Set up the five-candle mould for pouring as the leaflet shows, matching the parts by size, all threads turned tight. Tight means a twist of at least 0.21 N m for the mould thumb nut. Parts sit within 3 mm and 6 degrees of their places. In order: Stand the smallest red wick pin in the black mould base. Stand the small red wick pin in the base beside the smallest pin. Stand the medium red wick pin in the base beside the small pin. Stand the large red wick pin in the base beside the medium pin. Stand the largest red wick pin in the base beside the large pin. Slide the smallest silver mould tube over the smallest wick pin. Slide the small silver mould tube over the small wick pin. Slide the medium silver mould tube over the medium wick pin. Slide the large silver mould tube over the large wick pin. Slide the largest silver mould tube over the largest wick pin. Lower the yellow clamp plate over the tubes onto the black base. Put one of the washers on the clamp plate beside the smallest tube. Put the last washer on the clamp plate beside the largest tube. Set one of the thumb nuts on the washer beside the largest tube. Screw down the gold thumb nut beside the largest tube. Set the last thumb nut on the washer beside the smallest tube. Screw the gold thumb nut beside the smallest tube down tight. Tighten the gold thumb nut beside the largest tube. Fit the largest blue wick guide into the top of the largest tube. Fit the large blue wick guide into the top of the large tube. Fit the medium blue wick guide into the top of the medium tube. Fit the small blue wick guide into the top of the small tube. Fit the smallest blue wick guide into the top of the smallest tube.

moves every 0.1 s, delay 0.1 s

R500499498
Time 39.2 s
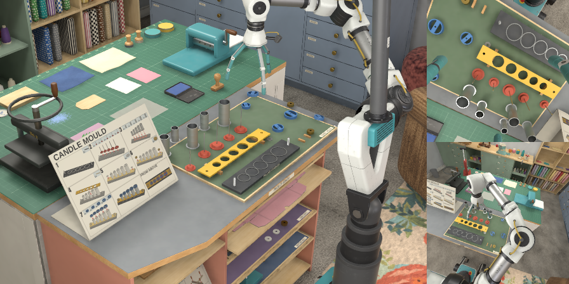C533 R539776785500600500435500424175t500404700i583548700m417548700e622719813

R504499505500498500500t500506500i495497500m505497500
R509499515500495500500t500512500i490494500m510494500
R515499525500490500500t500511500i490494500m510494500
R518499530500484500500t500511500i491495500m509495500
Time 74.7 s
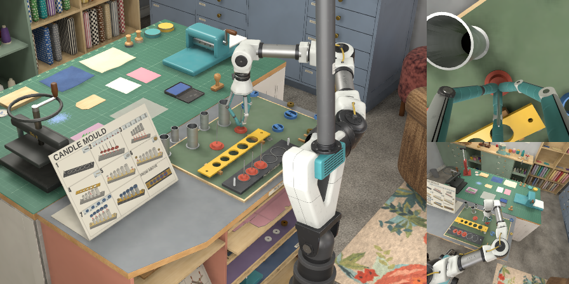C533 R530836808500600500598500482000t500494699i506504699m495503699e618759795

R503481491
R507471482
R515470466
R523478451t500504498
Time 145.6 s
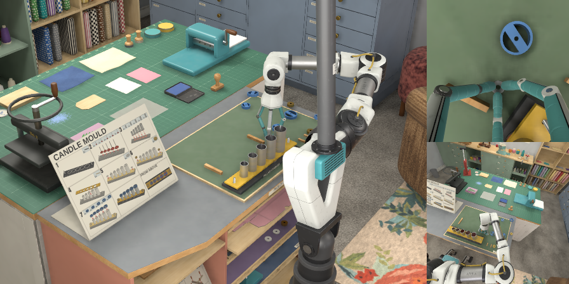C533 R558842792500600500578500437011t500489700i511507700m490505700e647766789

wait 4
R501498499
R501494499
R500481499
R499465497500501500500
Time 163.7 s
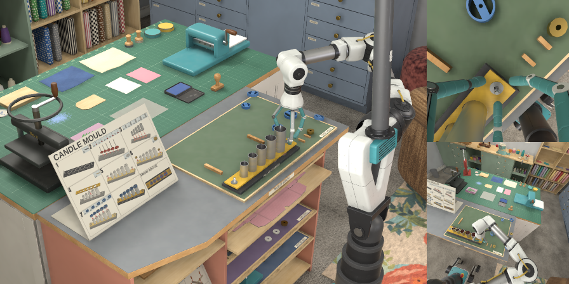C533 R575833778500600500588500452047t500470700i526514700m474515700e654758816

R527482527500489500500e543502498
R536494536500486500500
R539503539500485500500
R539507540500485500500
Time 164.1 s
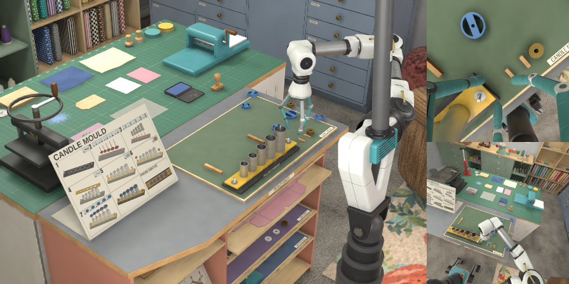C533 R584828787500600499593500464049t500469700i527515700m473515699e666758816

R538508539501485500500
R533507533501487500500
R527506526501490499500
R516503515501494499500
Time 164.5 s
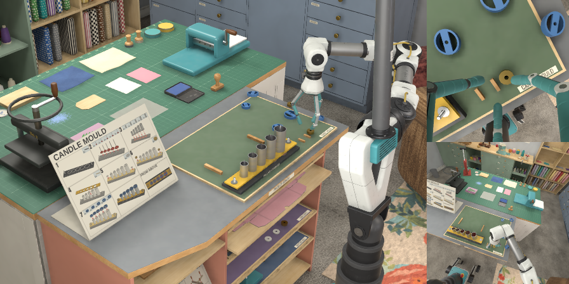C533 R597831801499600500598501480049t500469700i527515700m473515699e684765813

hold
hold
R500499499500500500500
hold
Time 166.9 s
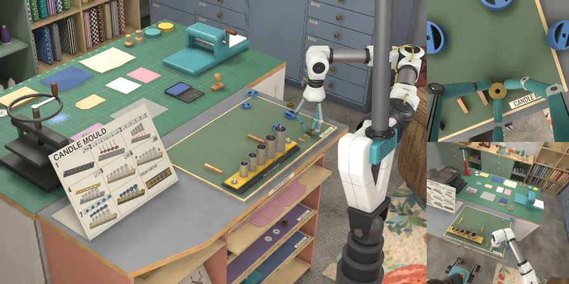C533 R599840803500600500600500493024t500482699i515508699m484510699e687768812

R491475489501497500500
R481471478501493500500
R472471469500489500500
R465474462500487500500
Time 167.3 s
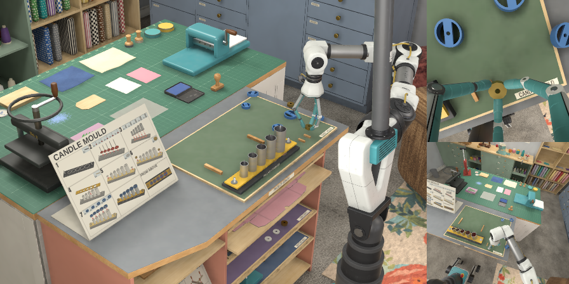C533 R595833799500600500600500498024t500482699i515508699m484510699e684766813

R463477460500486499500
R462482458500486500500e451481504
R463487459500486500500e452482502
R469497465499488500500i486494495m514491494
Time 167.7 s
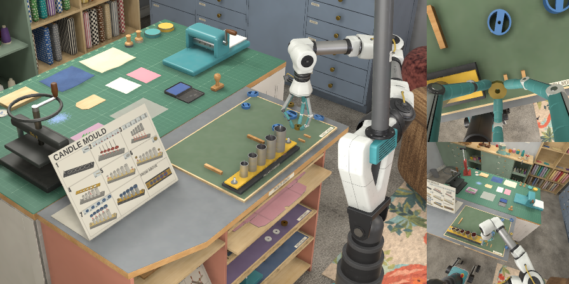C533 R582825786500600500599500514023t500482699i515508699m484510699e667759816

R478506474499491500500
R488508486
R495504493500498501500
hold
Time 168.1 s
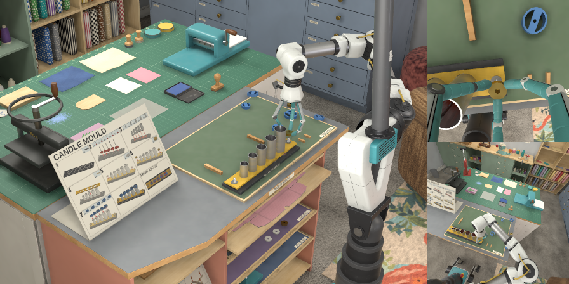C533 R575827777501600500597499524023t500482699i515509699m484510699e654756816

hold
hold
R500501499
R500503499
R500505499
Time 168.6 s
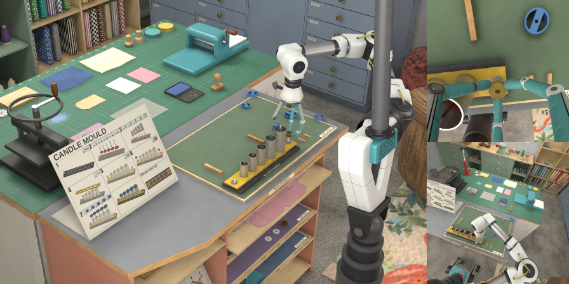C533 R574827777500600500597500525023t500482699i515509699m484510699e654756816

R500507499
R500508498
R500508498
R500507498
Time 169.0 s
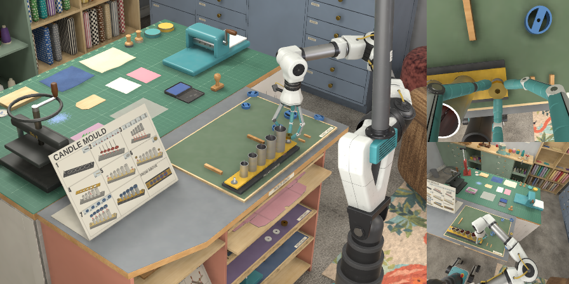C533 R574830777500600500597500525023t500482699i515509699m484510699e654758816

R500506499
R500504499
hold
Rt500510497i485494495m516490494
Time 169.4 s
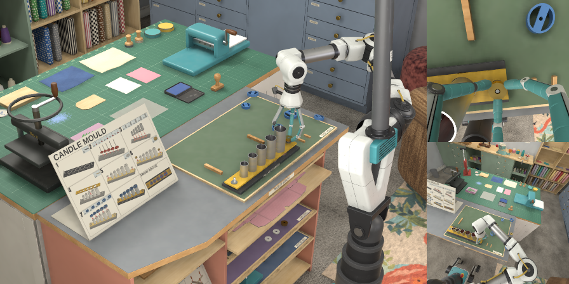C533 R574833777500600500597500525023t500482698i514509699m483510699e653759817

Rt500511497m517490494
Ri484493495m517489494
R500499499500504500500i484493494m518489493
R500499499500523500500t500511496i483492494
R500499499500545500500m519488493e502497499
R500499498500561500500t500512496i482492493
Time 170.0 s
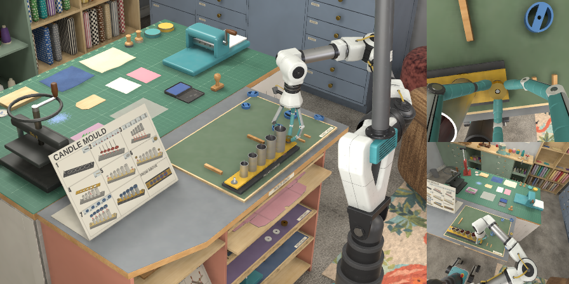C533 R574833777500600500598500517023t500482698i514509699m483510699e654759817

R500499498501563500500m520488492
R500499498500546500500t500513497i480491493m521487492
hold
R499499498500508500500t500512496
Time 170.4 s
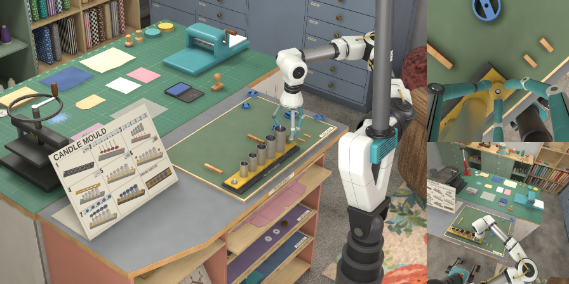C533 R574833777500600500587500451023t500483698i515509699m484510699e654757816

Ri479491492m520486492
hold
Rt500511497i481492493m518487493
Rt500505498i491496497m508494497
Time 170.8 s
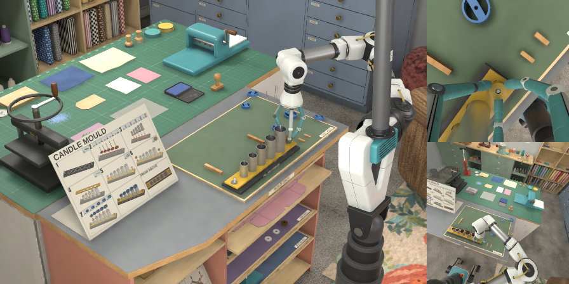C533 R574833777500600500583500445024t500482698i516509699m484511699e654757816

Rt500499500i501500500m500501500
Ri501500500m499501500
Rt500499500i501501500m498500500
Rt500498500i501501500m498500500
R500499499500499500500t500496500i502502500m497501500e504499500
R501499499500484500500t500491501i509505500m493504500e505499500
R501499499500464500500t500491501i508504500m493503500
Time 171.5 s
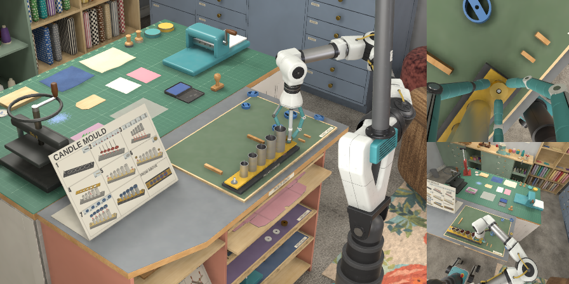C533 R574833777500600500584500446033t500478698i519512699m480513699e653757816

R500499498500447500500
R499499499500440500500
R493499501500452500500t500499500
R485499504e491501500
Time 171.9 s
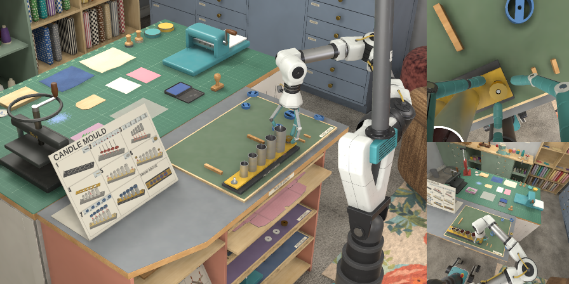C533 R574833777500600500600500503047t500470699i526515699m474515699e653758816

R479499507500490500500
R479498508
R484499511m503497500
R489499514501500501500m506498500
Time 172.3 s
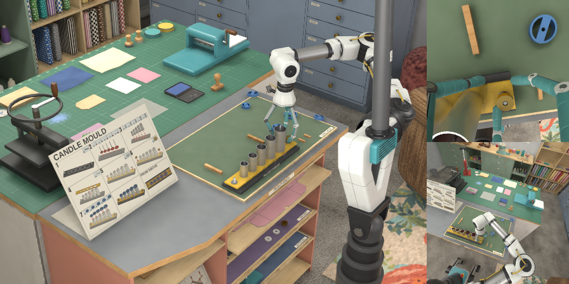C533 R568833780501600499598499519052t500470699i526515699m468517700e649758816

R495499516m509498499
R501499516m512499499
R509500513m512502498
R514500510m510504499
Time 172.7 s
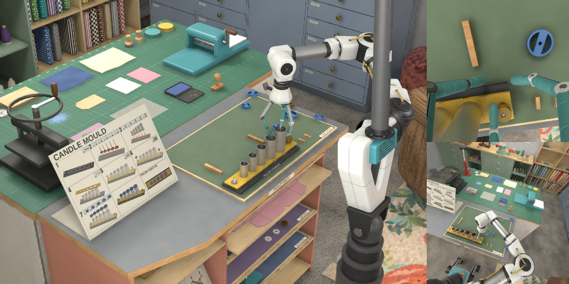C533 R565833785500600500598500518048t500470699i526515699m471508699e648759816

R518500503m505508500
R518499496m500506501
R515499489m497506501
R510498485m494502501
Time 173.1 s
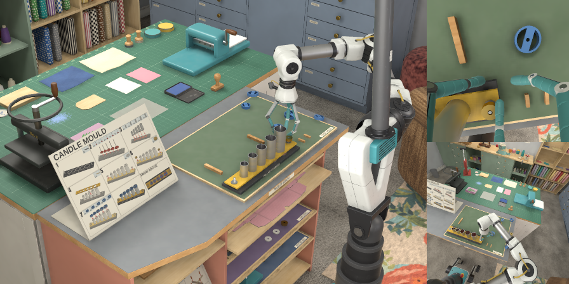C533 R571833786500600500598500518044t500470699i526515699m481516699e654760817

R504499482m492499501
R499499482m493498501
R493499484m493496501
R487499488e487496499
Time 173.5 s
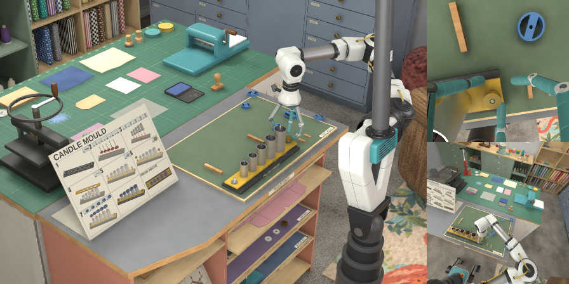C533 R573833781500600500598500519049t500470699i526515699m476521700e654759817

R483499495m496493500
R482499502m500494499
R486499508m503494499
R490499512m505497499
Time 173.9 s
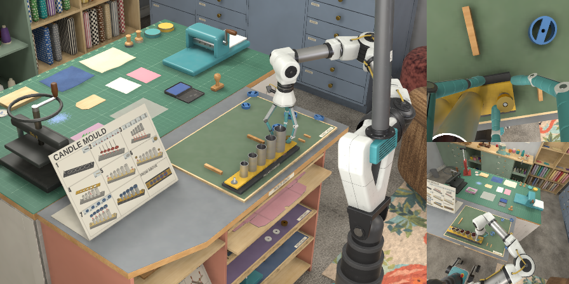C533 R567833780500600500598500519051t500470699i526515699m467514700e649758816

R496499515m507499499
R502499515
R508499512m505503500
R513499509m505504500
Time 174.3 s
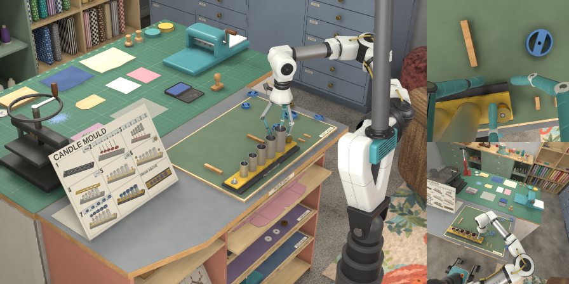C533 R566833785500600500598500518049t500470699i526515699m469507699e649759816

R517499503m506510500
R518499496m500510501
R516499489m497512502
R512500484m492513503
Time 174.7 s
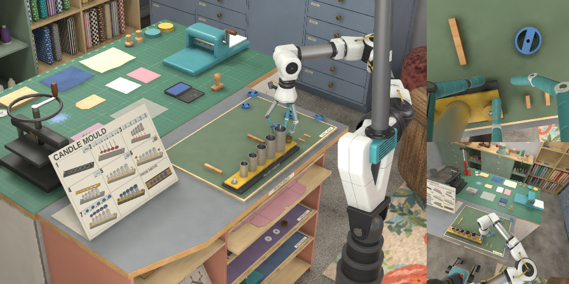C533 R571833787500600500598500518040t500470699i526515699m484509697e654760817

R506499481m488510503
R500499480m489505502
R497499485m494501501
Rm498497500
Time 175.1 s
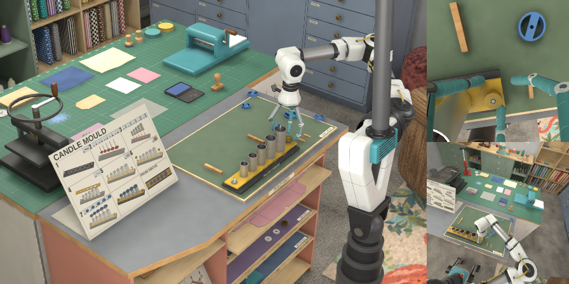C533 R573833781500600500598500519052t500470699i526515699m472522700e654759817

Rm502494499
hold
Rm503496499
Rm503496499
R495499498m504496499
R490498496m504495499e492496499
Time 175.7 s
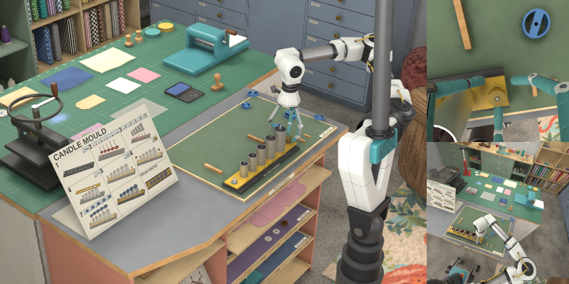C533 R572833780500600500598500518051t500470699i526515699m471518700e653759817

R485498498m505495499
R484498503m506495499
R486499509m507495499
R489499514m510495498
